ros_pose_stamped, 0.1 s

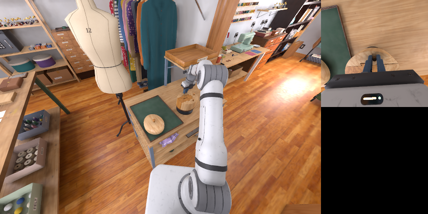R 762 7 157, 14 10 -98, 55 -83 0, 12. Camera 3 157 757, 68 6 -73, 9 -100 0
pose: {position: {x: 0.7621, y: 0.0071, z: 0.1572}, orientation: {x: -0.954, y: -0.286, z: -0.083, w: 0.026}}
gripper: {position: 0.0121}

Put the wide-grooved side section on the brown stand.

pose: {position: {x: 0.7623, y: 0.0071, z: 0.1569}, orientation: {x: -0.954, y: -0.286, z: -0.083, w: 0.027}}
gripper: {position: 0.0261}
